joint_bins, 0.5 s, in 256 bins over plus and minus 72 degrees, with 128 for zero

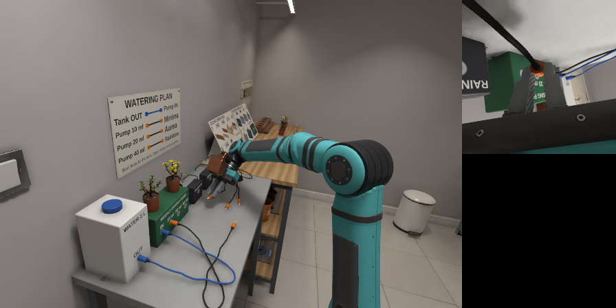R joints 64 9 101 45 94 -121, 464 -473 924, 50 58 -64, -76 65 0, 13. Camera 436 368 1420, -4 -93 -35, -100 2 6

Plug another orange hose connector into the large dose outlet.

123 110 149 143 86 159 0
